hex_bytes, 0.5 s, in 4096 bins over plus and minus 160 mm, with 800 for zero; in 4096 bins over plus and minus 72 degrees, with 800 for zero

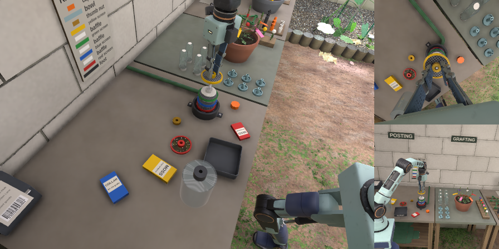R 125 462 618, 0 100 0, 77 0 64, 23. Base. Camera 666, 6 78 63, 100 -8 0

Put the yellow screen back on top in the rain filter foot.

7F77FB8A2800800800E70800800800
